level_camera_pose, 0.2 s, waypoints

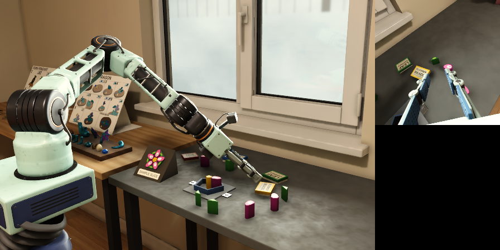R 168 436 1047, 69 71 13, 19 0 -98, 44. Base. Camera 1343, -1 27 96, 100 4 0
R542609512569571513519500402044 B500500500

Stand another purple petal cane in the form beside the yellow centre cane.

R541609504566571524534500406044
